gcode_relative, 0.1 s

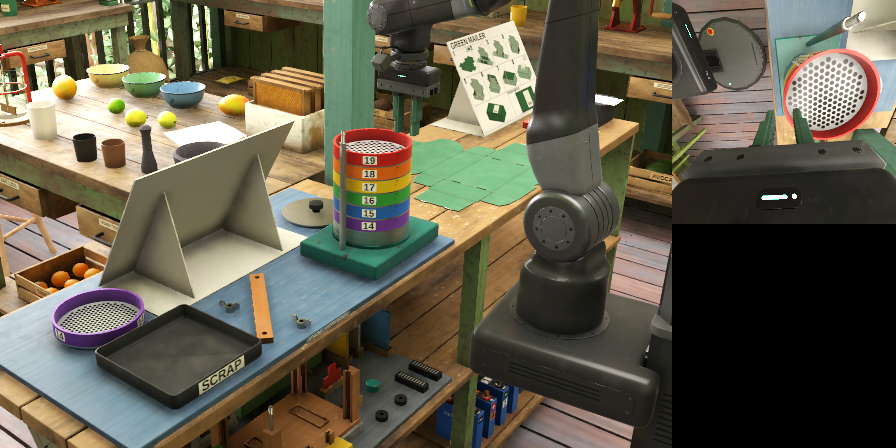R 432 -130 298, 0 0 -100, 100 -7 0, 25. Camera -261 1218 796, 49 -77 -42, -84 -54 0

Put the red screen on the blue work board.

G91 G1 X0.0 Y-0.1 Z-7.2
